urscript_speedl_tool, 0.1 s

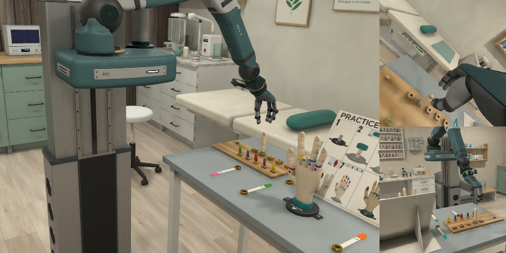R 312 421 1430, 1 100 1, 83 -2 55, 35, tips 16 22 124, 21 72 126, 4 72 126. Base. Camera 587, 1 31 95, 100 -5 0

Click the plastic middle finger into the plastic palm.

speedl(in_tool([0.000, 0.009, 0.006, 0.00, 0.00, 0.00]), a=5)
rq_move(161)
set_thumb([0.000, 0.000, 0.000])
set_index([0.000, 0.000, 0.000])
set_middle([0.000, 0.000, 0.000])
set_base([0.000, 0.000, 0.00])
